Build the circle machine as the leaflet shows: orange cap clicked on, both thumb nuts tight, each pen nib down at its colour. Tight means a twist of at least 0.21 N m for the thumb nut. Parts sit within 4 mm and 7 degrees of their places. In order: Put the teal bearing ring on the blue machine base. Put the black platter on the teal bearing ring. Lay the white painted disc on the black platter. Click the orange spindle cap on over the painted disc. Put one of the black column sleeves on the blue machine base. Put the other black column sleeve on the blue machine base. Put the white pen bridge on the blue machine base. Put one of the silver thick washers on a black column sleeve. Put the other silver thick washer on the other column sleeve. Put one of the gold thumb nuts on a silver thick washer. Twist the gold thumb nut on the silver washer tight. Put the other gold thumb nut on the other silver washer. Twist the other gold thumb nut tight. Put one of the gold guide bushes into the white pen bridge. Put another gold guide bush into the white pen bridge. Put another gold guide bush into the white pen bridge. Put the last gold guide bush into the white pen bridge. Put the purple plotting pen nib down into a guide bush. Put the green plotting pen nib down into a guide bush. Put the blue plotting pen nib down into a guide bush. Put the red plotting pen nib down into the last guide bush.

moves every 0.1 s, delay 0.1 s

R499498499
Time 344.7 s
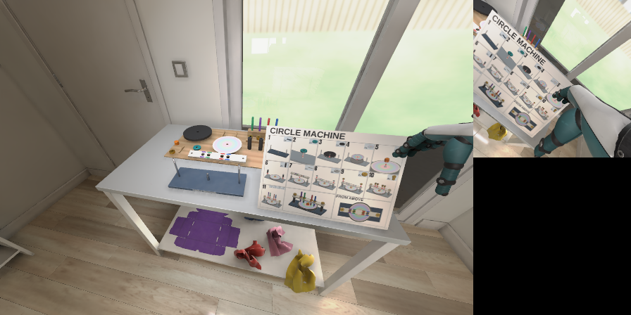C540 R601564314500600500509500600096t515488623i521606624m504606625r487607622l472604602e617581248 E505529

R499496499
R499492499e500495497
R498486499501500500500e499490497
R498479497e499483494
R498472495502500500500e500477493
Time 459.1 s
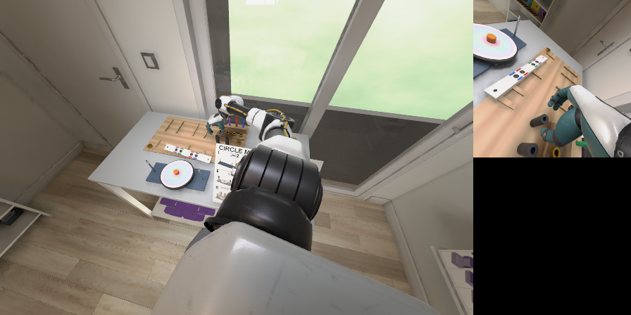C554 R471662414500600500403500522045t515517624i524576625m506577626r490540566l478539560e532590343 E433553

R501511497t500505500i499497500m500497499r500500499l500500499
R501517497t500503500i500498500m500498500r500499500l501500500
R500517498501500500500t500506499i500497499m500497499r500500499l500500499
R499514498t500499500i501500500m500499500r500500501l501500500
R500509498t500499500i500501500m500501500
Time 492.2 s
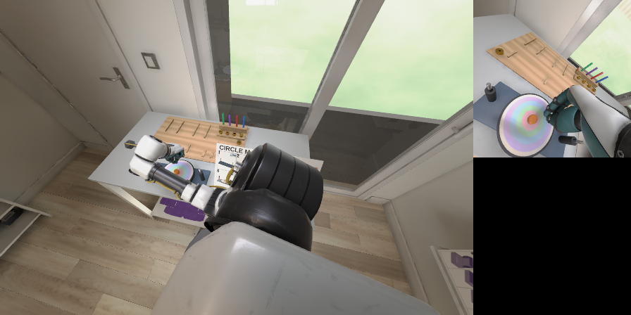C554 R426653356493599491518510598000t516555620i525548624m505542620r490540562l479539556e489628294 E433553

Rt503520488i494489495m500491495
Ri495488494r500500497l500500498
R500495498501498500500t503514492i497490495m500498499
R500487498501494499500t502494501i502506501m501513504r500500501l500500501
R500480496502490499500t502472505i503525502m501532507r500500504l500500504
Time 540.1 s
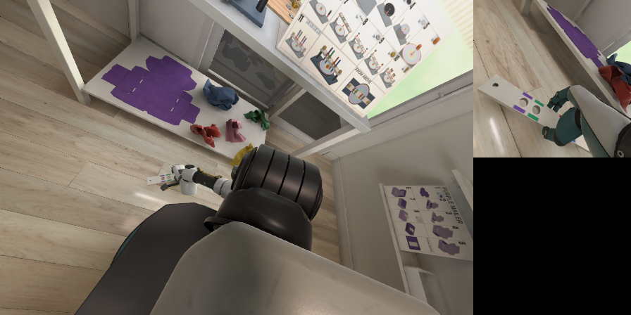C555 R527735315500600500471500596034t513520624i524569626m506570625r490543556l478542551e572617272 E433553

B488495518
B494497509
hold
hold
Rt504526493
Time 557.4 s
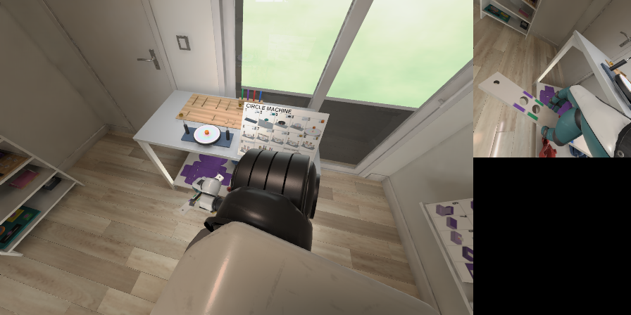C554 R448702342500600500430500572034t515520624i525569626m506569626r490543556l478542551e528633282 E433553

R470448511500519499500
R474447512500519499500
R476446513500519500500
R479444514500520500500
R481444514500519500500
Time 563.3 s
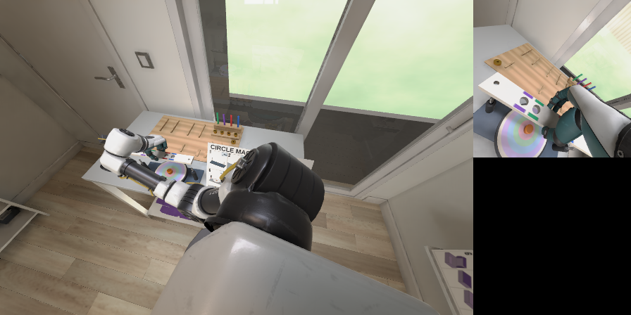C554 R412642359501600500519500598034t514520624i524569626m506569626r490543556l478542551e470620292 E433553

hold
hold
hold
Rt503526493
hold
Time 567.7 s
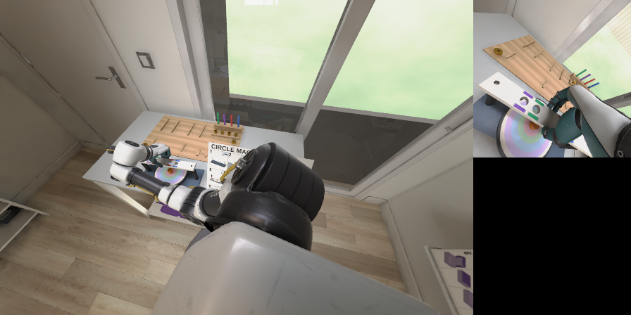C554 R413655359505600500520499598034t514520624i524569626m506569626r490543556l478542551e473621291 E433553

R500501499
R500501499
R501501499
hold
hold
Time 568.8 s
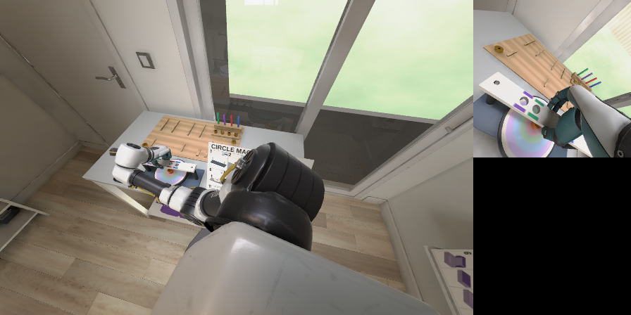C554 R413658359505600500520499598034t514520624i524569626m506569626r490543556l478542551e473622291 E433553

R501504499
R501504499
R500504499
R500504499
R500504499
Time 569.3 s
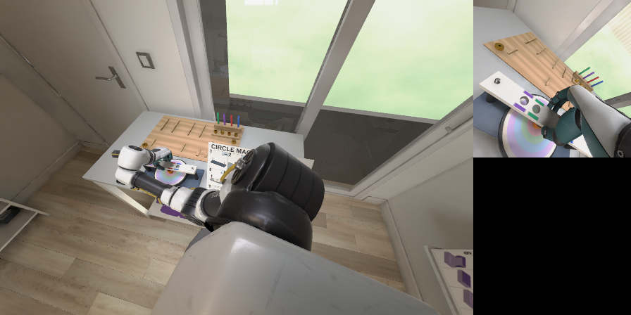C554 R413661359505600500519499598034t515520624i524569626m506569626r490543556l478542551e473622291 E433553

R501504498
R501504498
R500498499
hold
R500498499
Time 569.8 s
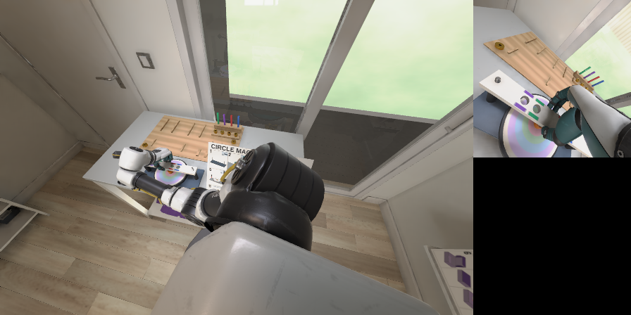C554 R413662359505600500520499598034t515520624i523569625m506569626r490543556l478542551e473622291 E433553

hold
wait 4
R501498498
R501499498
R501499498500500499500
R500499499500500498500
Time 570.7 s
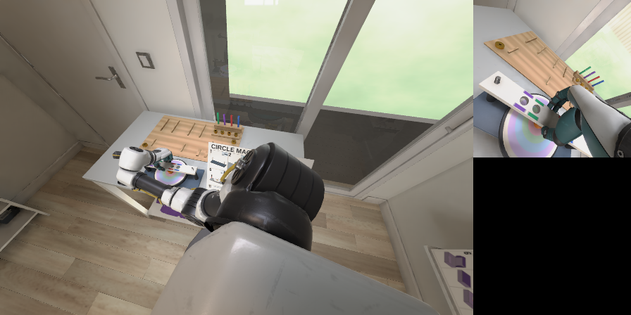C554 R413662359506600500519499598034t515520624i524569625m506569626r490543556l478542551e474622291 E433553

R500499499
R500500499500500498500
R500500499
R500500499499500499500t502526493i499486496
R500500499499500499500
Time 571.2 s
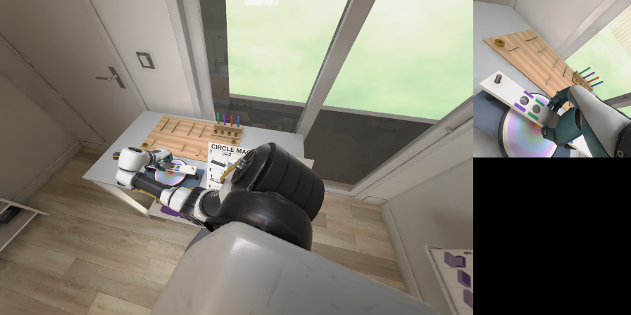C554 R413663359508600499519499598034t515520624i524569625m506569626r490543556l478542551e472621291 E433553

hold
R500499499500500499500
R500499498500500499500
hold
hold
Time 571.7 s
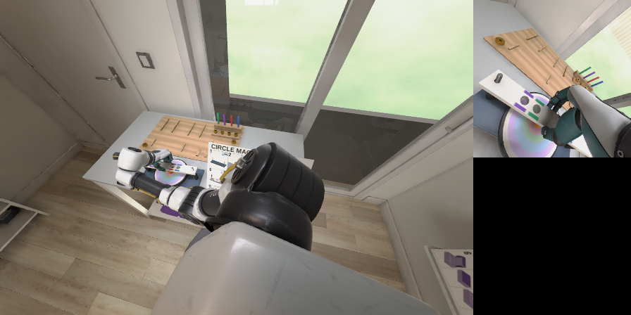C554 R413663359510600499519499598036t515519624i524570626m506570626r490543556l478542551e471621291 E433553

Rt502525493i498487496
Rt501512498i499494499m500495499
R501499499t500499500i500501500m500501500
Rt500498500i500502500m500502500
Rt500496500i500504500m500504500
Rt500490500i500513500m500512500r500498502l500499502
Rr500499504l500499503
Rt500496500i499508500r500498507l501498506
Rt500501500
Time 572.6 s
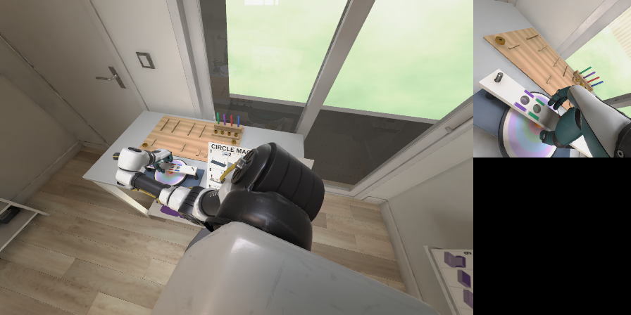C554 R413664359510599499519499598057t515509624i524582626m506582626r490542558l478541553e472621291 E433553

Rr500500504l500500503
Ri500499500r500500502l500500502
R500491499r500500502
R500479499r500500502
R500473502500497500500r500500502l501500501
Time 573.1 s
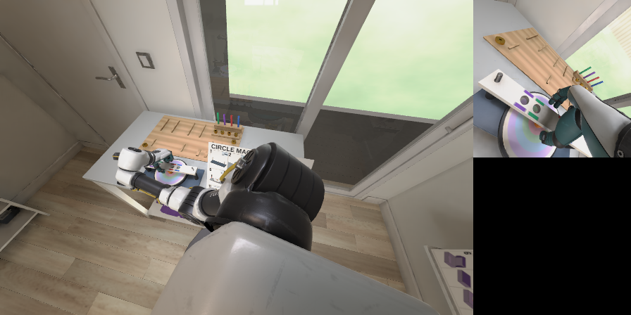C554 R413662359510599499519499598056t515511624i524582626m506583626r490541564l478539558e471620292 E433553

R502475507500492500500
R502483508500491500500r500499501
hold
hold
hold
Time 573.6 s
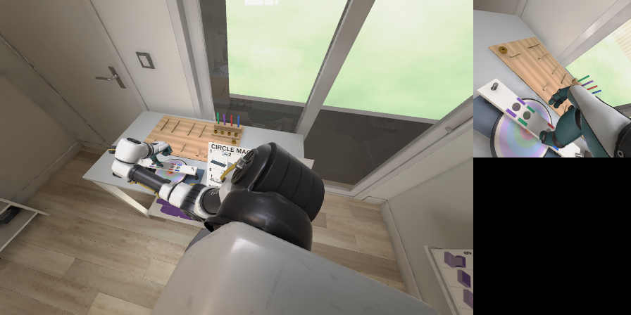C554 R413654361510599499510499599056t515511624i524582626m506583626r490540566l479540559e472621294 E433553

hold
Rt500497500i499504500m499494498
Rt500490501i496512501m499477487
Rt500482500i494519500m499466469
Rt500481498i494518498m500469457
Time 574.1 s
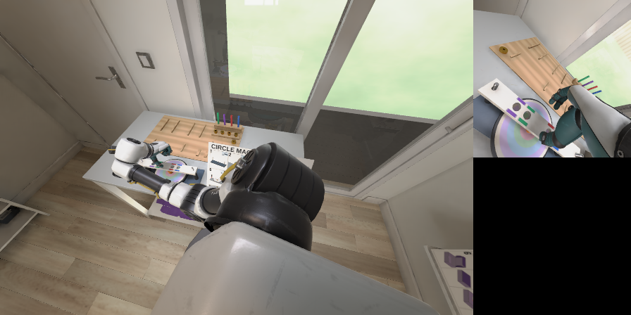C554 R413654361510600500510499599061t515501625i520595627m505559611r490540566l479540559e472621294 E433553

Rt500487497i495511497m501484467
hold
Rm501499493
Rm500500495
hold
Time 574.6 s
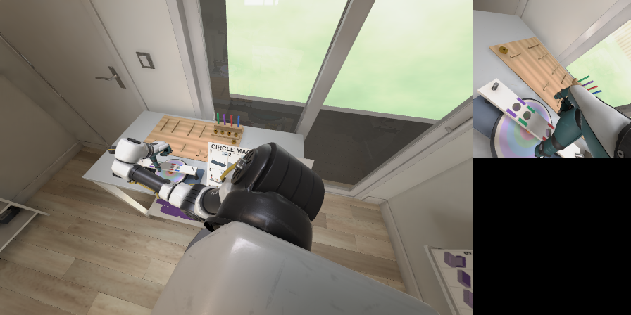C554 R413654361510600500510499599071t515488623i515606624m506543577r490540566l479540559e472621294 E433553

hold
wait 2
R502490510501494500500t501515502i500485502
R503482523501488501500t501518498i500482499
R506476539500483501500t500517495i500485496
R507476548499481501500t500513487i500487484
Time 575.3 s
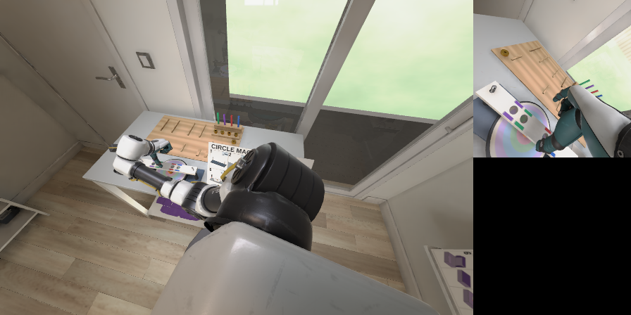C554 R414650369509600501498499600045t515505621i515588623m506543574r490540566l479540559e475620300 E433553

R509477555500480501500t501511486i501489485
R511481557500480502500t501510489i501491489
R513486557500480502500t500505497i500498500m500500499r500500499
R516490557500480502500t500503498i500498499m500501500r500501500
R520496556500479502500
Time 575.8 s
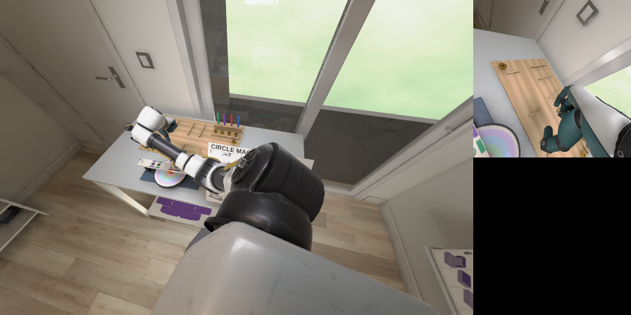C554 R419642397507600503465500594026t516518608i516576610m506544574r490540566l479540559e483612320 E433553

R524501554500479502500m500500501
R528507548500479502500
R532512542500479502500r500499500
R535517532499479502500
R539520523499479501500
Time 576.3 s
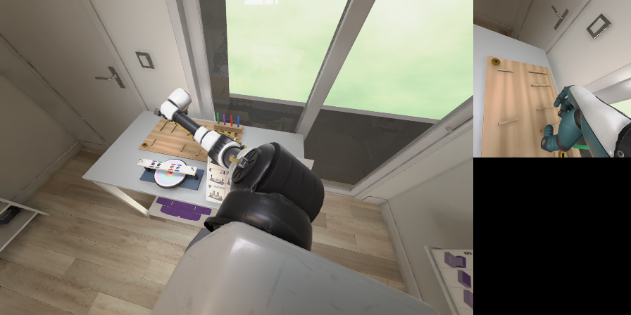C554 R430646418504600503437500578025t516519607i516575608m506544575r490540566l479540559e495603335 E433553

R542523512499479501500
R544525503499479501500
R545526493499479501500
R546526486499479501500
R546525478499479501500
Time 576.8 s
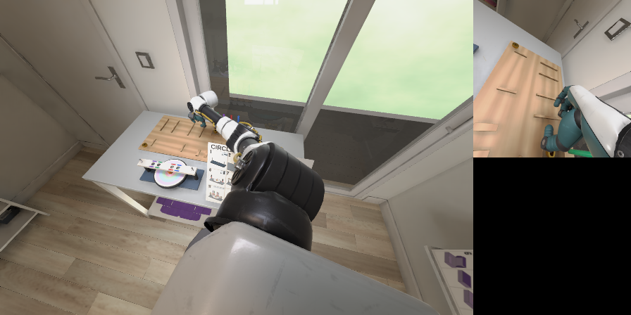C554 R452660421501600502413500548025t516519607i516575608m506544575r490540566l479540559e513600340 E433553

R547525472499479501500
R546523466499479501500
R545523462499479501500
R543521459498480500500
R542520456498480500500
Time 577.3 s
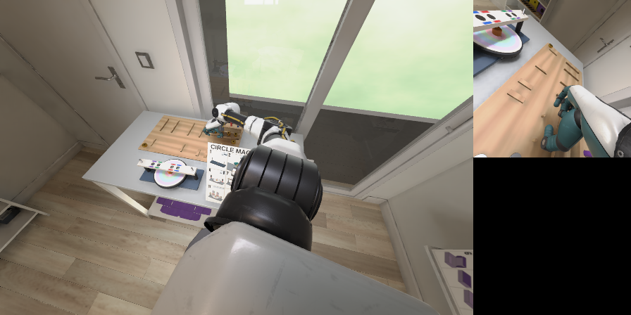C554 R473672406500600502401499516025t516519607i516575608m506544575r490540566l479540559e537592341 E433553

R539517456498480500500
R535516458499481500500
R524515469499485500500
R513514481499490500500
R504509492
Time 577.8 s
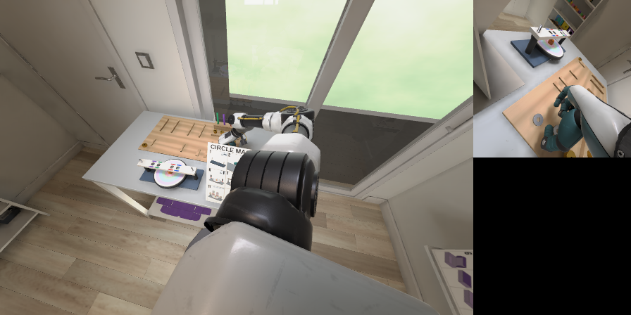C554 R487680390499600501401499489025t516519607i516575608m506544575r490540566l479540559e547585341 E433553

hold
R499499499
hold
hold
R499507499500500499500
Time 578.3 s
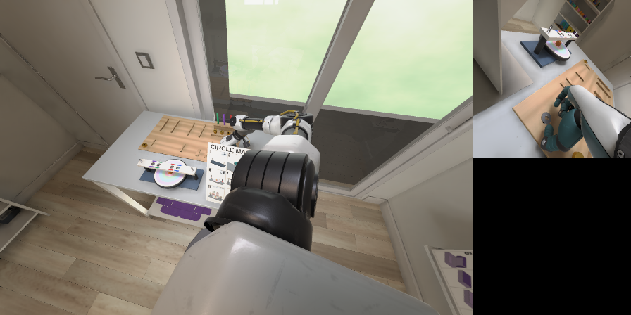C554 R488682389499600500401499488025t516519607i516575608m506544575r490540566l479540559e546587340 E433553

R499515499
R499517498499500499500
R499511499
R499505499
hold
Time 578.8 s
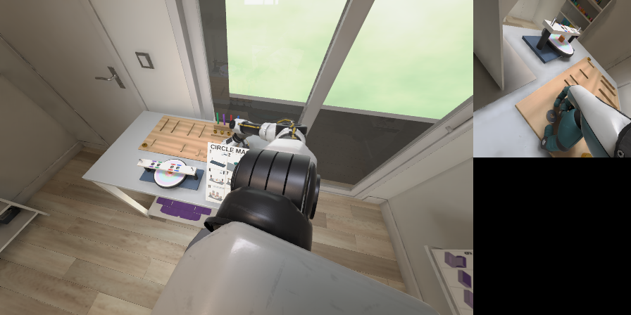C554 R487687389500600499401500488025t516519606i516574607m506544575r490540566l479540559e543595337 E433553

hold
Rt500505500i500496501
hold
Ri500496501
R501499498i500496501
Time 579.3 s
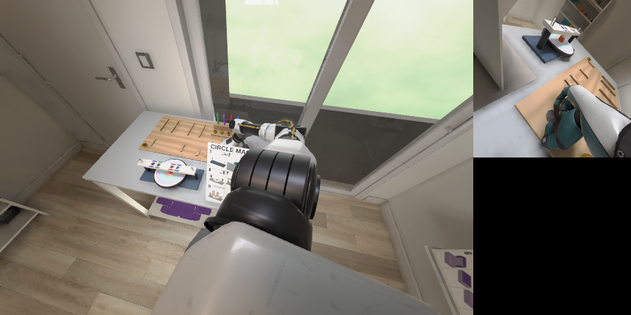C554 R487687390500600499401500488019t516523606i517571607m506544575r490540566l479540559e542595337 E433553

Rt501502500i501496501
Rt501502500i501495500
Rt501503500i501495500
R500499499t500503500i500495500
Rt500503500i500496501
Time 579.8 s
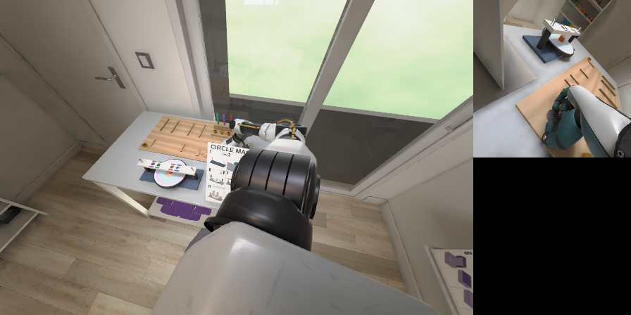C554 R488687389500600499401500488012t517527606i518564607m506543575r490540566l479540559e543594337 E433553

R499499499t500503500i500498501
Rt500500499i500499499m500500499
Rt500502498i500497498m500500497r500500497l500500498
Rt500502499
Rt500503499i500496499m500500497r500500497l500500497
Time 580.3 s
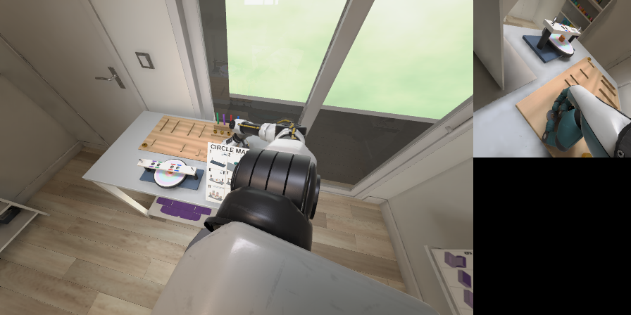C554 R488688390500600499401500487011t517528606i518564607m506544572r490540564l479540558e543595337 E433553

Rt500503499i501495499m500500497r500500497
Rt500503499m500500497r500500497l501501498
R498494499m500500497r500500497l501501498
R496484500501499500500
R487474502501495500500t500504499i501493498m500500497r500501497l500500498
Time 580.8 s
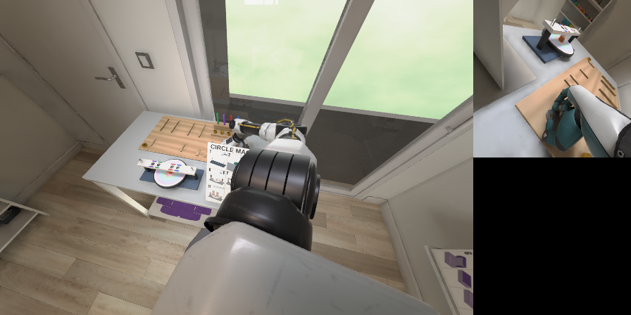C554 R487684390500600500401500487010t518529606i518563608m506544568r490540560l479541554e544593338 E433553

R473469504500488499500
R458470506500483500500m500500497r500501498l500500498
R449472507500482500500
R445473505500483500500m500501498r500501498l500501498
R443474503500485499500
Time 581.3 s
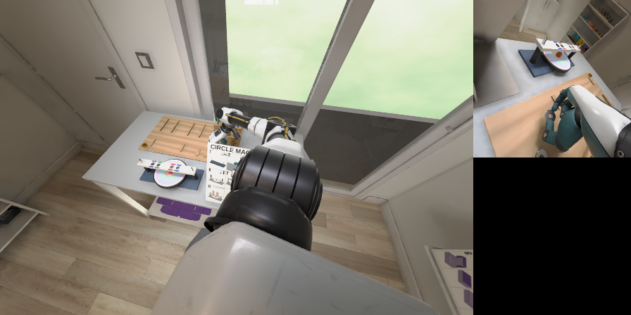C554 R468673393500600500407500464010t518528607i518563608m506544564r490541557l479541552e529597340 E433553

R443475501500488499500
R442476498500492500500t499504497m500501499r499502499
R442477494
R443480490501500500500
R443481486501504500500
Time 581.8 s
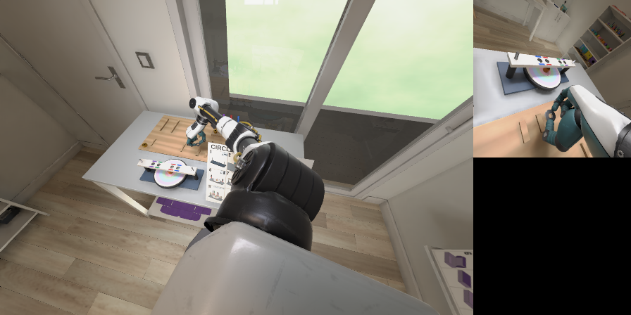C554 R439662391501600500412500453010t518529607i518563609m506545563r490543556l478542551e501600339 E433553

R443483483500508500500
R444485480500512500500
R445487476500515500500
R446489473501517500500
R447491471501518500500
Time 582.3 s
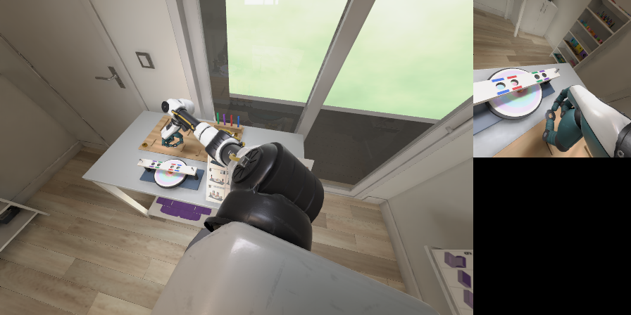C554 R414657382501600499404501471010t518529607i518563609m506545563r490543556l478542551e487604331 E433553

R448493470501518500500
R447494469500518501500
R449495469500517501500
R450496470501515501500
R458498475501511500500
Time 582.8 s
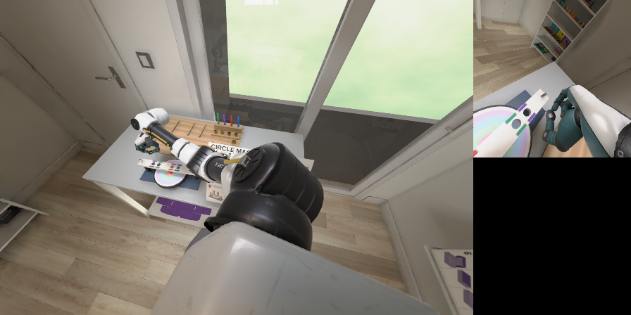C554 R389655369501600499400501499010t518529607i518563609m506545563r490543556l478542551e472607318 E433553

R471501483501506500500
R485503491
R495504496500501500500
R500502499
R501501498
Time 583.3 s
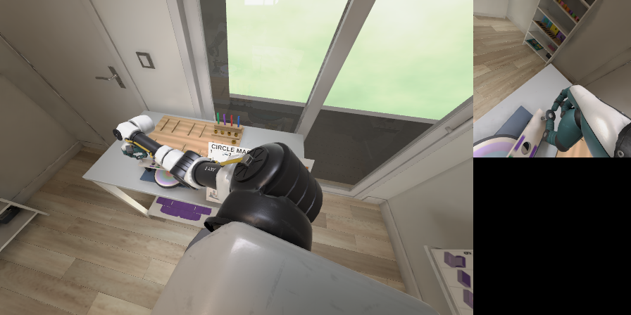C554 R381657365501600499400501505010t518529607i518563609m506545563r490543556l478542551e465605314 E433553

R501500498
R501500498
hold
hold
hold
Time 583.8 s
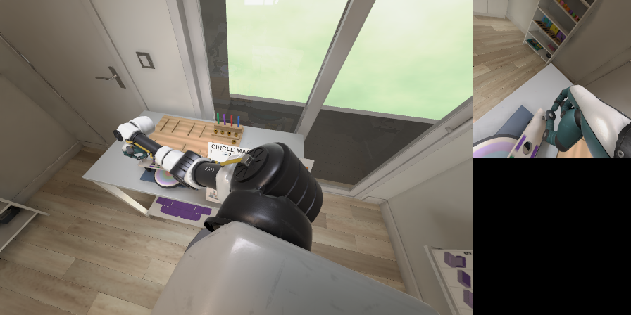C554 R381658365501600499400501505010t518529607i518563609m506545563r490543556l478542551e465605314 E433553

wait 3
R500501498501500501500
R500505498t499503498i501493496
R501509498
R501510498
R501510499t499502498i501494496
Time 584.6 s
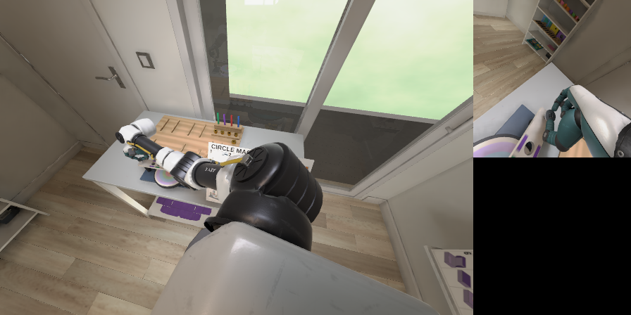C554 R381662364500600500400500505010t517529607i518563608m506545563r490543556l478542551e465605313 E433553

R501509498t499501499i501496498m500499501r500500501l500500501
Rm500499503r500499503l501499502
R501501498m500499504r500499503l501499503
Rr500499503
hold
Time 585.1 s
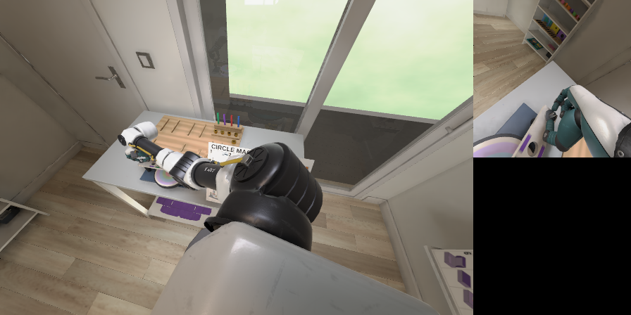C554 R381664364500600500400500505010t517529607i518563608m506544567r490542559l479540554e465605313 E433553

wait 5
Ri500498499m500500501
Rt501500500i500499500m500500499
Rt500498500i500502500m500500499
Rt500495500i500505500m500500499
Rt499490501i499512499m500500502r500500502l500500501
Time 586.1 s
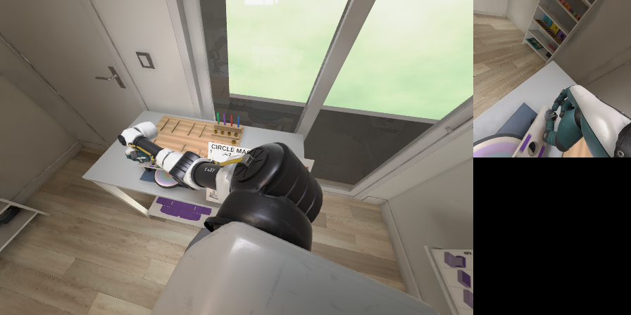C554 R381664364500600500400500505013t517527607i518565608m506544566r490542560l479540554e465605313 E433553

Ri499510500m500499505l500499502
Rt499496500i499506500m500500506r500500503l501498503
Rt500499499m500500505l501498503
R502492499m500500503r500500502
R503483501500499500500t500500499m500500502r500500502l500500502
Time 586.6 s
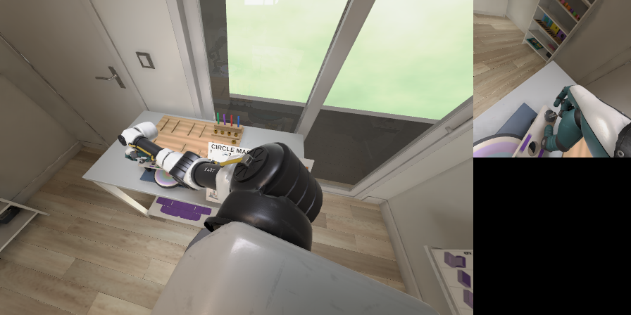C554 R382663365500600500400500505025t517519607i517575608m506544573r490541564l479538558e465605313 E433553

R511477510500497500500
R521478524500493501500
R534484536500490500500r500499501l500501501
R542488540500488500500
R548492539500487500500r500499501
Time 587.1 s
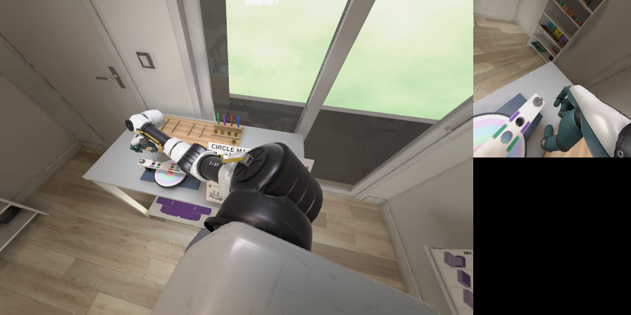C554 R392656377500600500400500493025t516519607i517575608m506544574r490541565l478539560e471602323 E433553

R552495536500488500500
R554499532500489500500
R556503528500491500500
R558506524500493500500
R559509520500495500500
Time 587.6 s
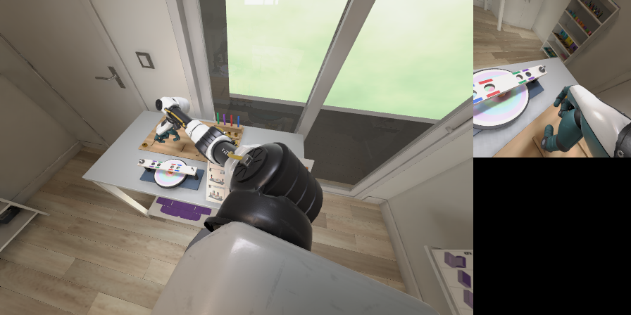C554 R421657393500600500403500475025t516519607i517575608m506544574r490540566l478539560e485598335 E433553

R560512516
R560514513499500500500
R561515511500502500500
R561516509500504500500
R561518507500507500500
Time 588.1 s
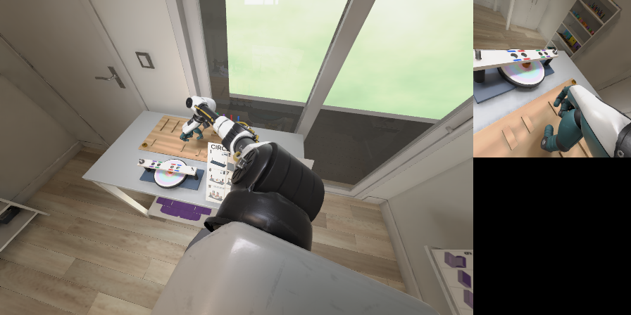C554 R446664399500600500403500476025t516519607i517575608m506544574r490540566l478539560e508600340 E433553

R560518506500509500500
R560518504500511500500
R559518504500513500500
R558519504500514500500
R554518504500515500500
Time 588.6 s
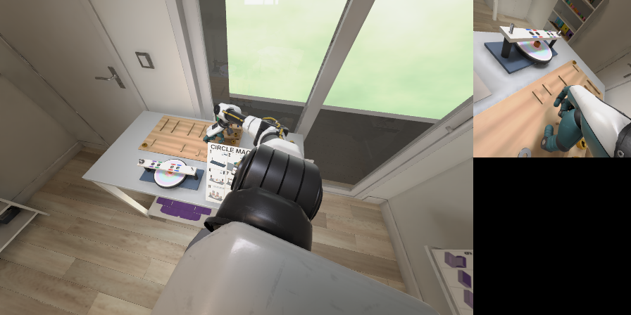C554 R477675403500600500400500497025t516519607i517575608m506544574r490540566l478539560e532595341 E433553

R544517503500513500500
R528515502500509500500
R512511500500505500500
R503506499
hold
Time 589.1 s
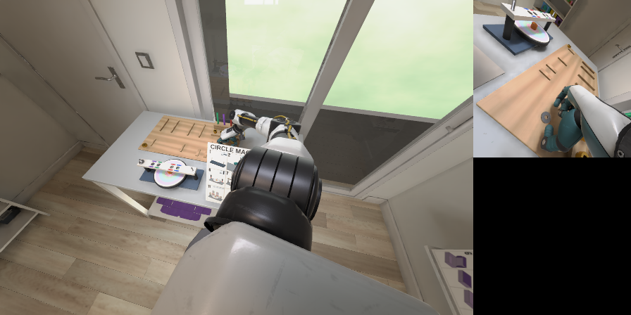C554 R487681404499600500400499509025t516519607i517575608m506544574r490540566l478539560e537594340 E433553

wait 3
R499498498
R499499498
R498506498
R497513498
R497515497
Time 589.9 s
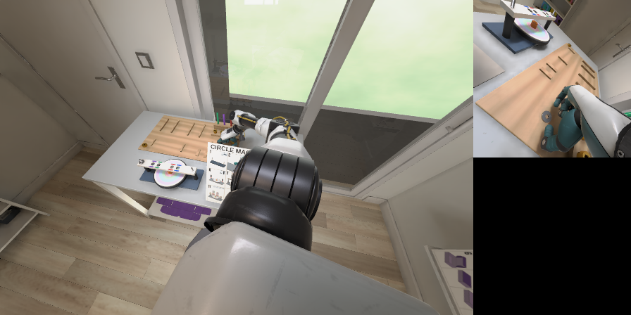C554 R487684404499600500400499509025t516519607i517575608m506544574r490540566l478539560e534596339 E433553

R498511498500499499500
R499505498
hold
hold
Rt500504500i500496501
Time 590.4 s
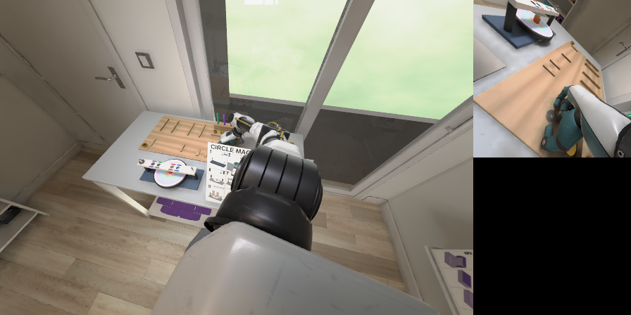C554 R486687405500600500400500508024t516519606i517574607m506544574r490540566l478539560e529599339 E433553

hold
R501499497i500496501
Rt501502500i501496501
Rt501503500i501495500
hold
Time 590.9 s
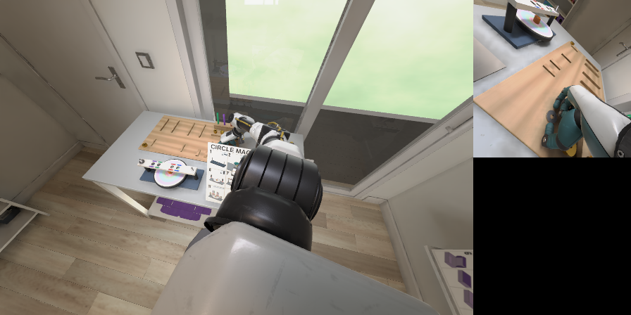C554 R486687404500600500400500508018t517523606i517569607m506544574r490540566l478539560e530599339 E433553

Rt500503500i500496501
R500498498t500503500i500496501
Ri500496501
Rt500503500i500495500
Rt500499500i500500501
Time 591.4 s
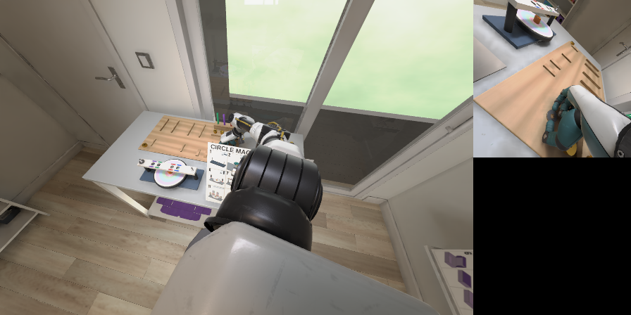C554 R486687404500600500400500508011t517527607i518563608m506544574r490540566l478539560e530599339 E433553

R501499498t500502499i500498499m500500499l501500499
Rt501503498i501497498m500500497r500500497l501500497
hold
R500499498t501504499i501495499m500500497r500500497
Rt500503499m500500497r500500497l500500498
R500492498500501500500m500500497l500500498
